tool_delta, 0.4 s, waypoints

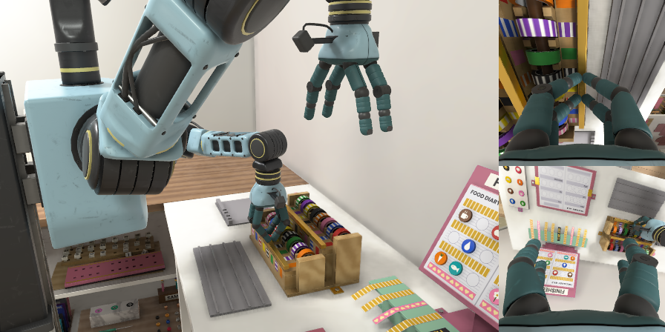R 142 116 603, 0 100 0, -47 0 88, 112, tips 19 -66 131, 19 66 131, -19 66 131, -19 -66 131. L 34 449 876, -1 100 0, -96 -1 -28, 0, tips 19 8 131, 19 -8 131, -19 -8 131, -19 7 131. Base. Camera 532, -1 30 95, 100 3 0

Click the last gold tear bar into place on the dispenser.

R500500500500500500500 L500500514500500500500t500494498i500510496m500509496r500491496
